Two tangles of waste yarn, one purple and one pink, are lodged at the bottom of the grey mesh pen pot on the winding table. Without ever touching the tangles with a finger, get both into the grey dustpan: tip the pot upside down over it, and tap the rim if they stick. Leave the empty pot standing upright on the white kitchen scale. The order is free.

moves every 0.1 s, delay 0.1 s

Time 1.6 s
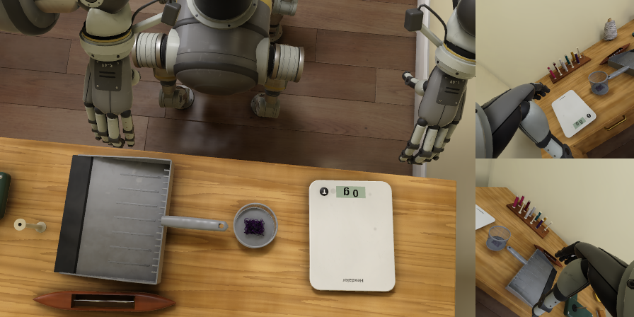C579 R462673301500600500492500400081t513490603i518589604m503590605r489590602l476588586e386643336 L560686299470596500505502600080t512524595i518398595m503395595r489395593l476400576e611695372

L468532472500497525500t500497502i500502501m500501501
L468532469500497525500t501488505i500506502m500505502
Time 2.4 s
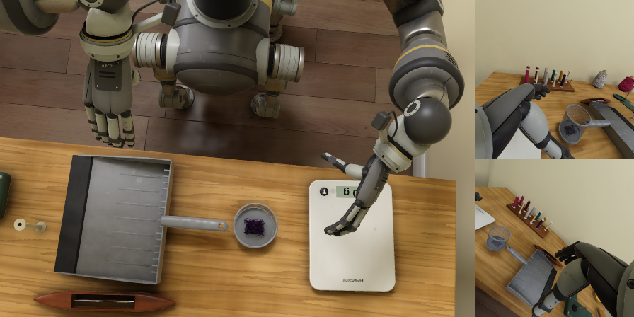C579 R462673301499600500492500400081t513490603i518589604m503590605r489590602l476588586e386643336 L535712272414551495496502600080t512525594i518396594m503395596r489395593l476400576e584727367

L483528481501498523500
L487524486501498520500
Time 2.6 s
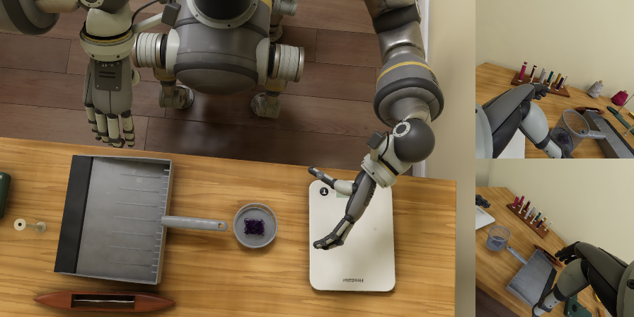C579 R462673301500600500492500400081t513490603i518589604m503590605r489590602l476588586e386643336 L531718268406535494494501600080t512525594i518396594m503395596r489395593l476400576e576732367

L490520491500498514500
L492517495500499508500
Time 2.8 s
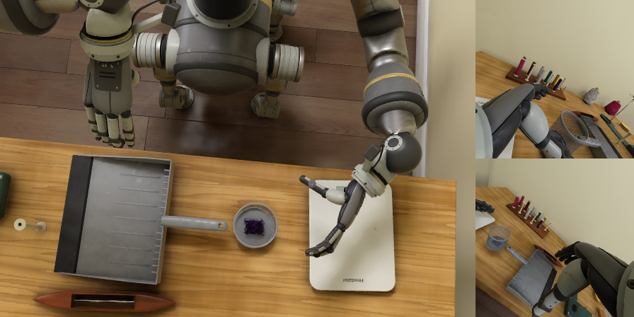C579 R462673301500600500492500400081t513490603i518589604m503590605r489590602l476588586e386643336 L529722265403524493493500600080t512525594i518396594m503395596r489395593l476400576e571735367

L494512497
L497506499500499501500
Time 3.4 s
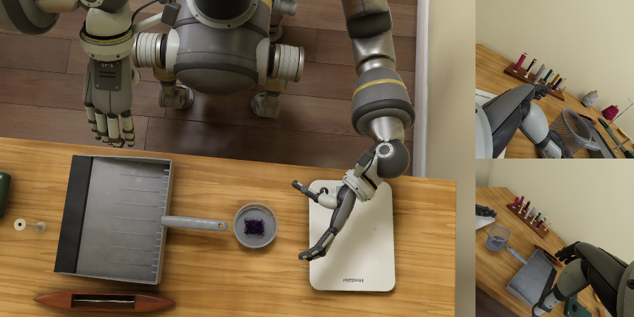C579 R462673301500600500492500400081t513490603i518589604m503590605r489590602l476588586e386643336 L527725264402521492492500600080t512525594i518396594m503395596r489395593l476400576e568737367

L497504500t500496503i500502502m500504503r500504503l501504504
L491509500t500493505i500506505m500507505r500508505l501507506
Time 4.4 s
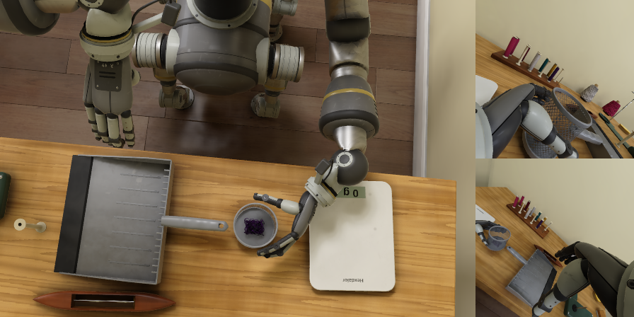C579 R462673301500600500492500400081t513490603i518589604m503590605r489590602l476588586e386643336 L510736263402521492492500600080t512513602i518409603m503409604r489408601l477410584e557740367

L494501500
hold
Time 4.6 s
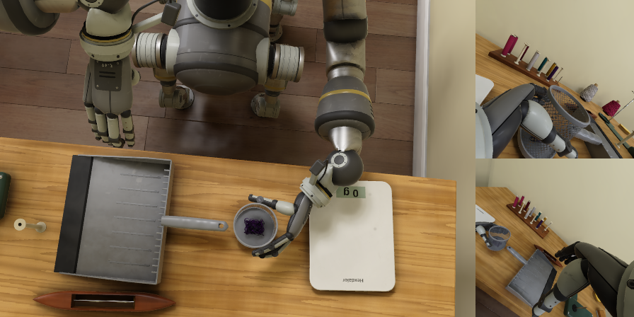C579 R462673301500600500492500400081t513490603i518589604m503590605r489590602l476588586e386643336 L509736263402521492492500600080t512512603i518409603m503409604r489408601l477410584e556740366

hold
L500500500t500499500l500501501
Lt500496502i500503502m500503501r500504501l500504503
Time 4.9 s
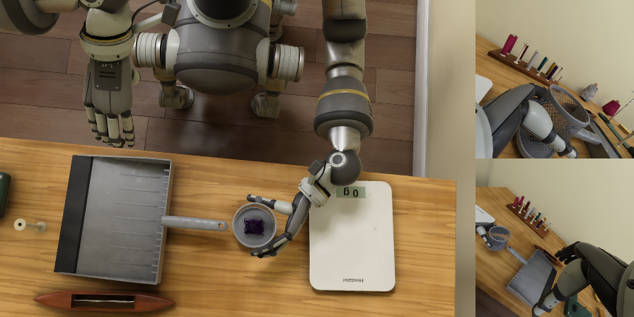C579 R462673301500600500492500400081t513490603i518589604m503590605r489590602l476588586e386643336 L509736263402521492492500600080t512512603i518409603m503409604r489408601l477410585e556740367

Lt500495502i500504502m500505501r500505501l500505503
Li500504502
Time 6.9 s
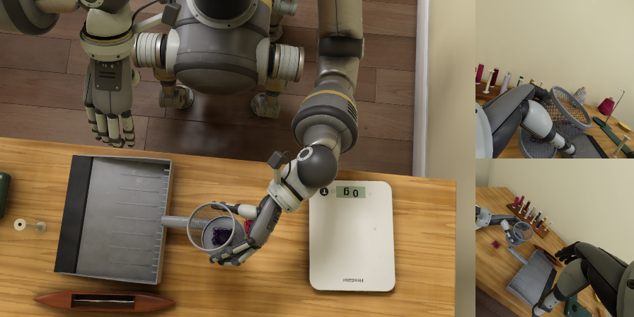C579 R462673301499600500492500400081t513490603i518589604m503590605r489590602l476588586e386643336 L489712258409540491500523597079t513507604i518413605m503418605r489418602l477419589e552736351

L464498492486504488500
L463502492486504488500e489491483
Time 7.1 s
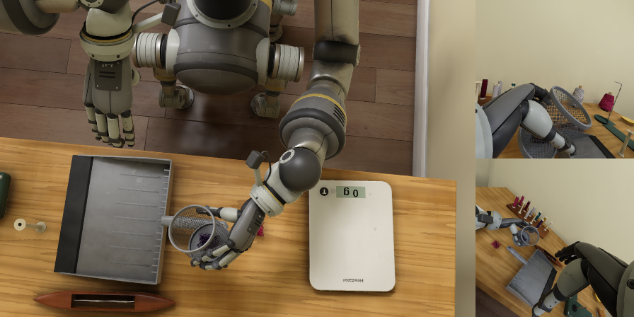C579 R462673301500600500492500400081t513490603i518589604m503590605r489590602l476588586e386643336 L481712256413547489505532595079t513507604i518413605m503418605r489418602l477419589e549734348

L462505493486504488500e493489482
L461508493486504489500e496487480
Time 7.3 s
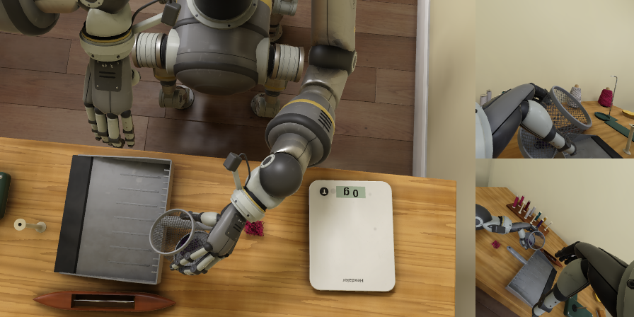C579 R462673301499600500492500400081t513490603i518589604m503590605r489590602l476588586e386643336 L473713254417554486512541591079t513507604i518413605m503418605r489418602l477419589e547732344

L460511492486504489500e494486479
L462514492487504489500e492486480
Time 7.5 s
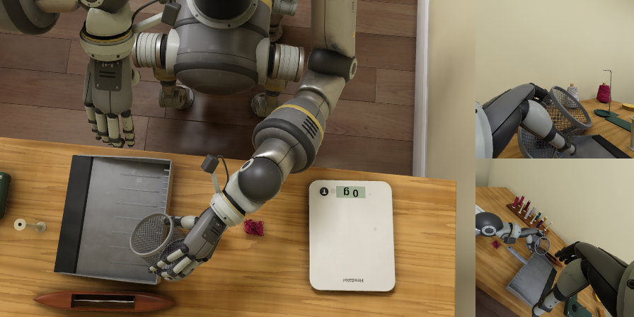C579 R462673301499600500492500400081t513490603i518589604m503590605r489590602l476588586e386643336 L465716252421559483518548586079t513507604i518413605m503418605r489418602l477419589e546729339

L465514493488504490500t499481502r501504500e491486481
L476511496492503493500e493490487
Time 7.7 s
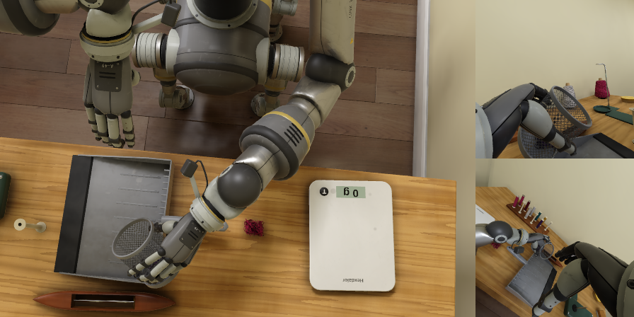C579 R462673301500600500492500400081t513490603i518589604m503590605r489590602l476588586e386643336 L457719250426564480525554580078t513507604i518413605m503418605r489418602l477419589e544726335

L489505498496501497500e496495495
hold
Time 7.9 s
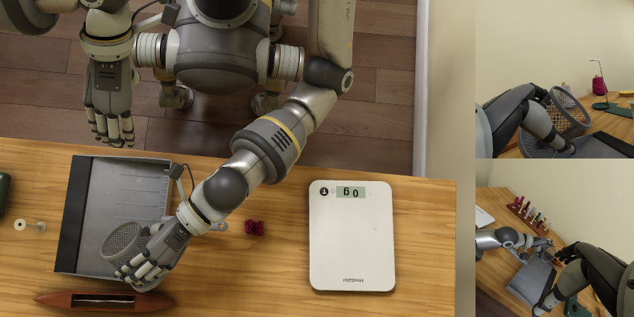C579 R462673301500600500492500400081t513490603i518589604m503590605r489590602l476588586e386643336 L455721249427565479527556578078t513506604i518413605m503418605r490418602l477419589e543725334

hold
L501500500499500499500
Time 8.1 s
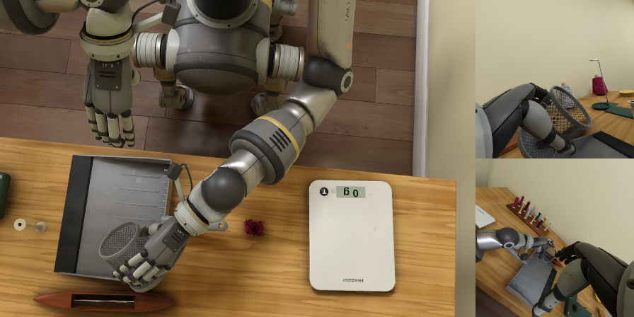C579 R462673301500600500492500400081t513490603i518589604m503590605r489590602l476588586e386643336 L455721249427565478527556578078t512506604i518413605m503418605r490418602l477419589e543724334

L501501499493501495500
L501501498487503491500
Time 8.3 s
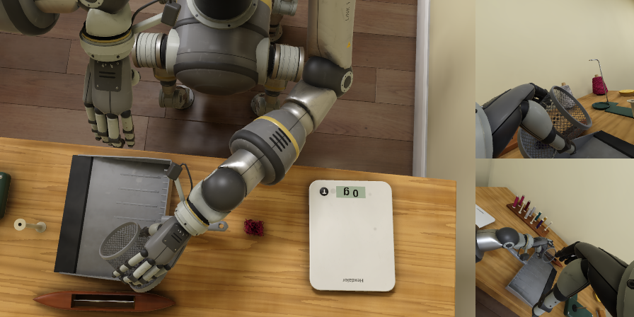C579 R462673301500600500492500400081t513490603i518589604m503590605r489590602l476588586e386643336 L455721249429566476529558576078t512506604i518413605m503418605r490418602l477419589e544724333

L501502497481504487500
L500502497477505485500
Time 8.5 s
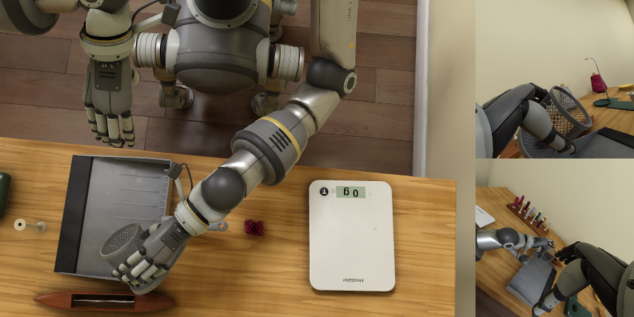C579 R462673301500600500492500400081t513490603i518589604m503590605r489590602l476588586e386643336 L455721248435569469537565567078t512506604i518413605m503418605r490418602l477419589e546722332

L500503498476505484500
L499502498476505484500
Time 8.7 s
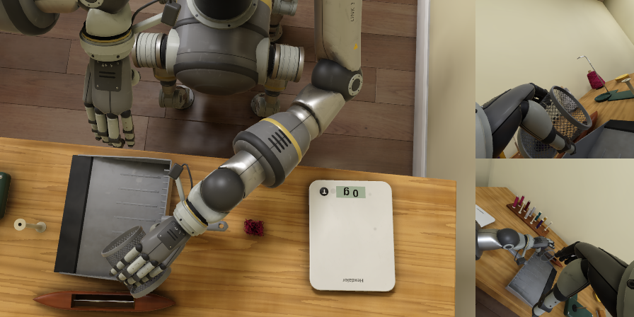C579 R462673301500600500492500400081t513490603i518589604m503590605r489590602l476588586e386643336 L455722247442571459548570553078t512506604i518413605m503418605r490418602l477419589e548720330

L499503500477506483500
L498502500477506484500
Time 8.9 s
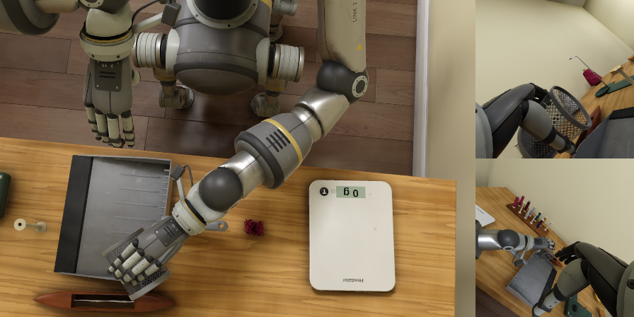C579 R462673301500600500492500400081t513490603i518589604m503590605r489590602l476588586e386643336 L455723247449570450559571539078t512506604i518413605m503418605r490418602l477419589e550718328

L498502501476506484500
L496503502476507484500
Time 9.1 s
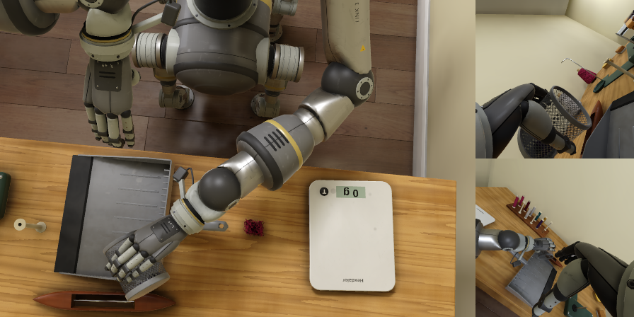C579 R462673301500600500492500400081t513490603i518589604m503590605r489590602l476588586e386643336 L455723247455566440569569524078t513506604i518413605m503418605r490418602l477419589e552716327

L496501502476507484500
L496500503477507485500t498482503m501506501r500505501
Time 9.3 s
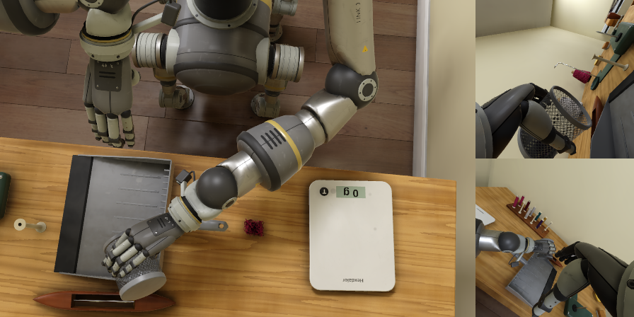C579 R462673301500600500492500400081t513490603i518589604m503590605r489590602l476588586e386643336 L454723247460560431578562509078t513506604i518413605m503418605r490418602l477419589e553713325

L495499505476507485500
L495498505476508485500
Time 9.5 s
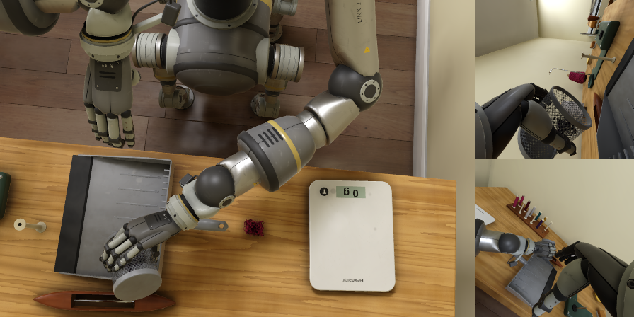C579 R462673301500600500492500400081t513490603i518589604m503590605r489590602l476588586e386643336 L453723247462552423584553495079t512507604i518414605m504418606r490419602l477419590e554711324

L496498505476508485500i500507502m500506500r500503500
L496496505476508486500
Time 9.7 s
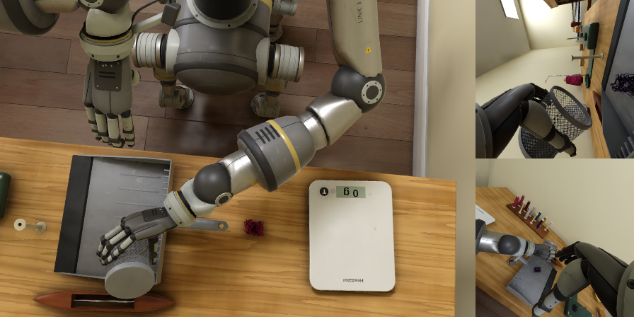C579 R462673301500600500492500400081t513490603i518589604m503590605r489590602l476588586e386643336 L453722248463542417589541481079t512507604i518413605m504418606r490418602l477419590e555708322

L495497507476508486500
L495497507476508485500
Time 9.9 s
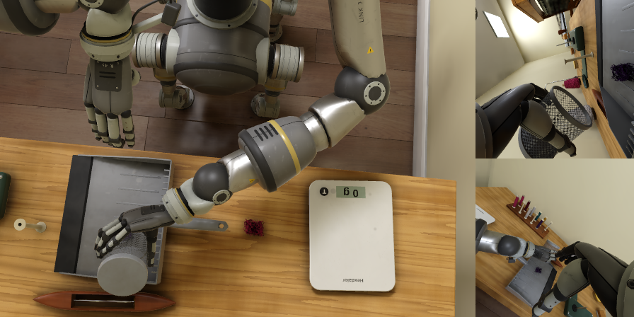C579 R462673301500600500492500400081t513490603i518589604m503590605r489590602l476588586e386643336 L451721249462531413592527470079t512507604i518413605m504418606r490418602l477419590e555706321

L495498507476508485500
L495499507477508486500t500482503r500505501
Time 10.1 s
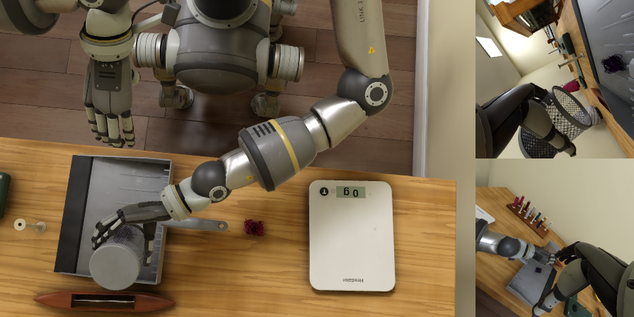C579 R462673301500600500492500400081t513490603i518589604m503590605r489590602l476588586e386643336 L450720251460520411592510461079t512507604i518413605m504418606r490418602l477419590e556703319

L496500506481507488500
L497499504485505491500
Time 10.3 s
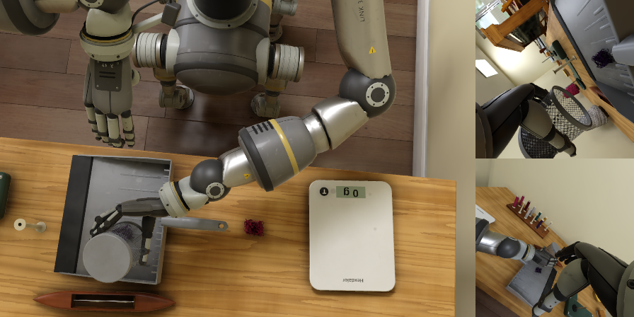C579 R462673301500600500492500400081t513490603i518589604m503590605r489590602l476588586e386643336 L449720252457511410590495456079t512507604i518413605m504418606r490418602l477419590e556701318

L498500503491503495500r500503500
hold
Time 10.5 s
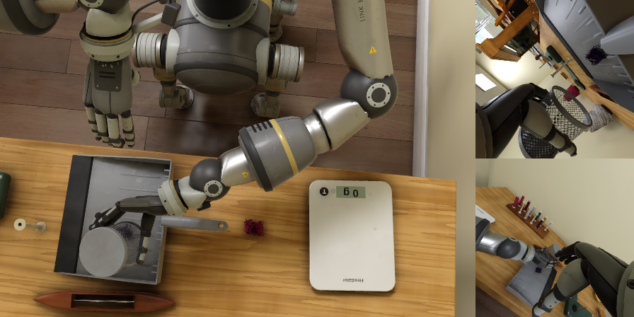C579 R462673301500600500492500400081t513490603i518589604m503590605r489590602l476588586e386643336 L449720253455506411588487455079t513507604i518413605m504418606r490418603l477419590e556701318

hold
hold
Rt500503501i500497501m500497500r500497500l500498501 L500495500506498504500t499482503r500504501
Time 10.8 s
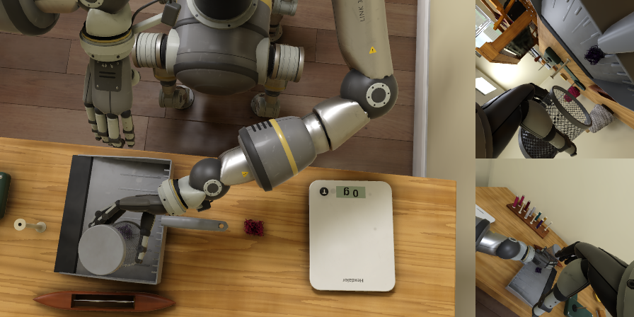C579 R462673301500600500492500400081t513490603i518589604m503590605r489590602l476588586e386643336 L449720253455506411588487454079t513507604i518413605m504418606r490418602l477419590e556700318

Rt500507501i500493501m500493500r500493500l500495503 L501490500512495508500
Rt500510501i500490501m500490500r500490500l500493504 L504486499518492512500
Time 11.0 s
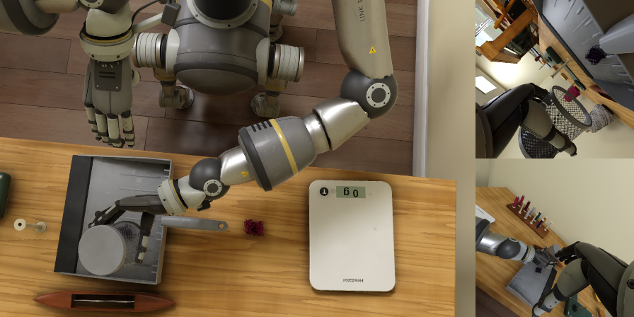C579 R462673301500600500492500400081t513491604i518587605m503588605r489588602l476586587e386643336 L449719253456509411589493456079t513507604i518413605m504418606r490418602l477419590e556701318

Rt500511500i500490500m500489500r500490500l500493503 L507483498522491516500
Rt500510500i500490500m500489500r500490500l501492503 L510483497524490518500
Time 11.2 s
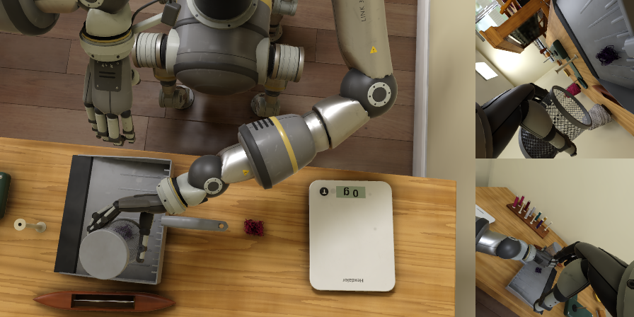C579 R462673301500600500492500400070t513498605i518580606m503581605r490581602l476582589e386643336 L450716253461518410592508461079t513507604i518413605m504418606r490418603l477419590e557704320

Rt500506500i500498500m500498500r500494500 L513484497525490518500
Rt501521499i500489500m500494500r500496500l500496501 L517486496525491518500
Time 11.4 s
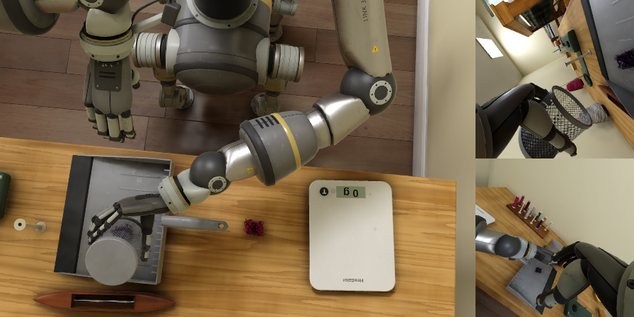C579 R462673301500600500492500400058t513504605i518574606m503575605r490575602l477577591e386643336 L452713252464528411592527471079t513507604i518413605m504418606r490418603l477419590e558707322

Rt500502500i500498500m500498500r500499500 L520487495524492518500
Rt500510499i500495500m500495500r500498500 L522489495524492518500
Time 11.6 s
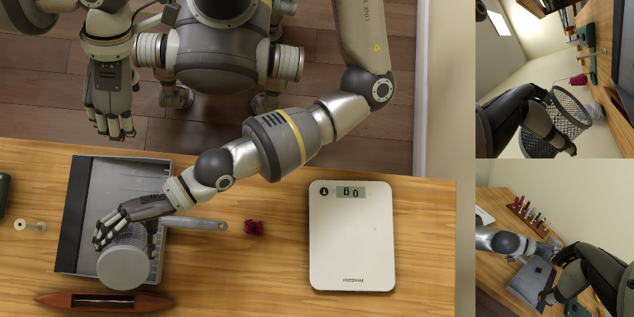C579 R462673301500600500492500400045t513514605i518570606m503573605r490573602l477575591e386643336 L456710251465539415588544483079t513507604i518413605m504418606r490418603l477419590e559710324

Rt499492500i500503500m500499500r500499500 L524490494524492518500
Rt500494500 L526492493524492518500
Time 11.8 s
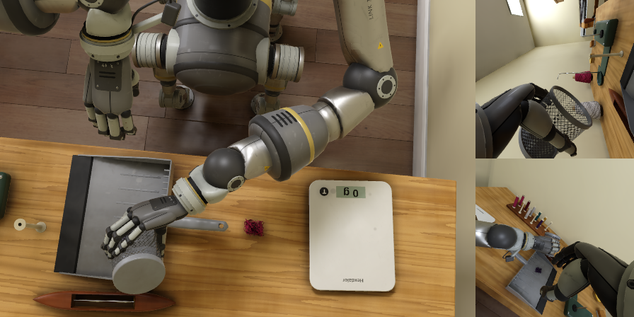C579 R462673301500600500492500400043t513514604i518569606m503571605r490573602l477574591e386643336 L461708251463549421582557497079t513507604i518413605m504418606r490418603l477419590e561712327

Rm500501500 L528493493524492518500
L529496493524493519500
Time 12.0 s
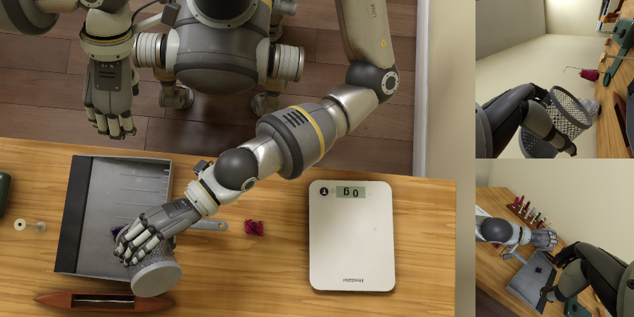C579 R462673301500600500492500400050t513509605i518571606m503571605r490572602l477574591e386643336 L466707249460557428573567513079t513507604i518413605m504418606r490418603l477419590e563714329

R499501499 L530497492524493519500
R496508493500499499500 L531498492524493519500
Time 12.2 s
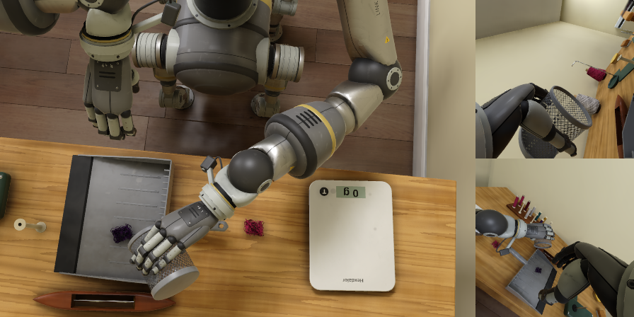C579 R462673301500600500492500400052t513508605i518572606m503572605r490572602l477574591e386644336 L473706248455563436562573529079t513507604i518413605m504418606r490418603l477419590e565716332

R493517486500498498500 L531499492524494519500
R492528477500498497500 L531502492524494519500
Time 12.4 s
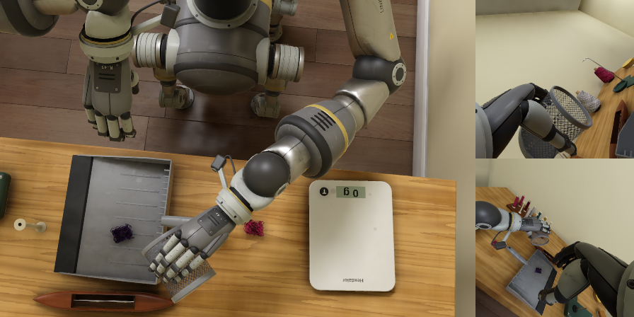C579 R461675299501600500493500400052t513507605i518572606m503572605r490572602l477574591e384646337 L479706247449566445549575545079t513507604i518413605m504418606r490418603l477419590e568717334

R494535470500497496500 L531503491524494520500
R499538467500497496500 L530505492524495520500
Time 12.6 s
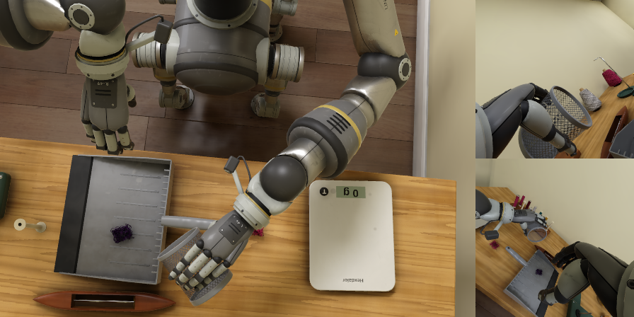C579 R459682293503600501494501400052t513507605i518572606m503572605r490572602l477574591e383652337 L485706246441567455536572560079t513507604i518413605m504418606r490418603l477419590e570717336

R505538468499496495500 L529505492523495520500
R512537469499496495500 L528508493523496520500
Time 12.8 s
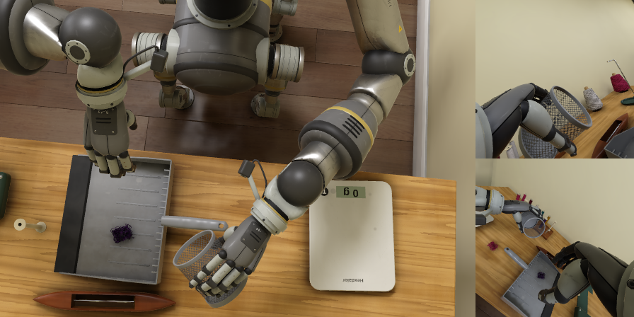C579 R460690286506600501497501400052t513507605i518572606m503572605r490572602l477574591e383657336 L492707245432564464523565573079t513507604i518413605m504418606r490418603l477419590e572717338

R516537470499497496500 L526509493523496520500
R519536471499497496500 L525510493524496521500
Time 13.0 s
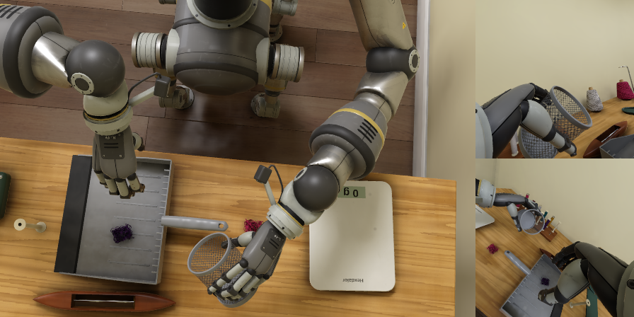C579 R463698280509600501500501400052t513507605i518572606m503572605r490572602l477574591e386662333 L497709244424558472511555583079t512507604i518413605m504418606r490418603l477419590e574718339

R521537473500496495500 L523512494524496521500
R522537475500496495500 L519513495523497521500
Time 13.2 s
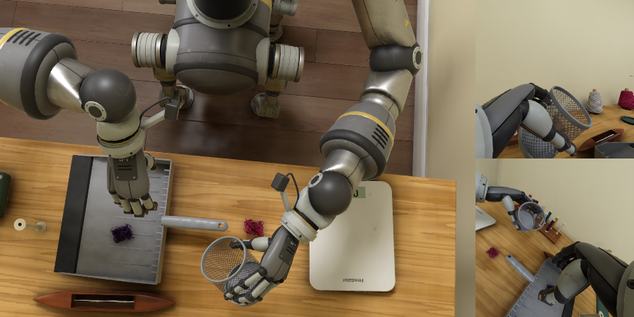C579 R467706274512599501502501400052t513507605i518572606m503572605r490572602l477574591e390667330 L502711243415549479500540592079t512507604i518413605m504418606r490418603l477419590e575718341

R521538477499496495500 L516515496522498520500
R518536482499496495500 L512514497520498518500
